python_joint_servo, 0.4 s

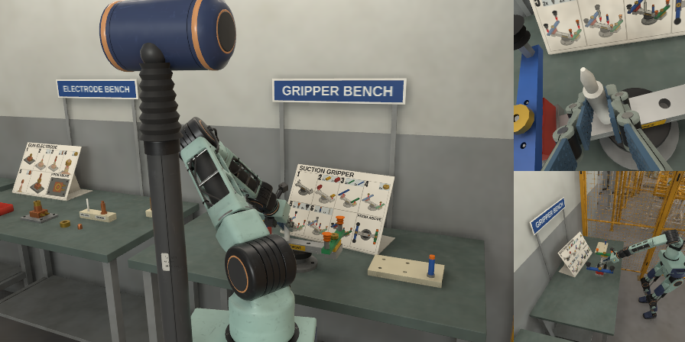R joints -46 52 -48 103 137 10 86, 725 43 988, 74 -18 -65, -25 -97 -1, 18. Torso joints 404. Base. Camera -766 -162 1581, 95 19 -25, 19 -98 -3
arm.servo_j([-0.806, 0.914, -0.845, 1.794, 2.399, 0.174, 1.494])
arm.gripper.move(0.018)
torso.move(0.404)
base.move(0.000, 0.000, 0.000)

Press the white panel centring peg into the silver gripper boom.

arm.servo_j([-0.815, 0.919, -0.858, 1.796, 2.407, 0.181, 1.492])
arm.gripper.move(0.036)
